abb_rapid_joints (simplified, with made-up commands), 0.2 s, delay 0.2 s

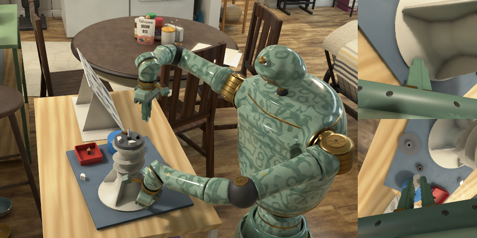R joints 131 76 -100 119 -121 127 56, 416 -365 249, 1 0 -100, 84 55 0, 13. L joints 89 -5 -94 59 111 -67 32, 541 -155 37, 0 -44 -90, -74 -61 30, 0. Torso joints 232. Base. Camera 1144 952 1126, -48 -72 -51, -85 53 5
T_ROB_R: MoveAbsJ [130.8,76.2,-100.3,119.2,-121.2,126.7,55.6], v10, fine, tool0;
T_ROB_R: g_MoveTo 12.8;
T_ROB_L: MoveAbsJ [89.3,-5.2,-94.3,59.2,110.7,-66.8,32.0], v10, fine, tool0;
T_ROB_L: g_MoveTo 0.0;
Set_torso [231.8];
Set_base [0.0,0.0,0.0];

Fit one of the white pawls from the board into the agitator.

T_ROB_R: MoveAbsJ [130.0,57.0,-92.6,104.0,-120.3,134.4,86.9], v400, fine, tool0;
T_ROB_R: g_MoveTo 6.9;
Set_base [0.1,0.0,0.0];
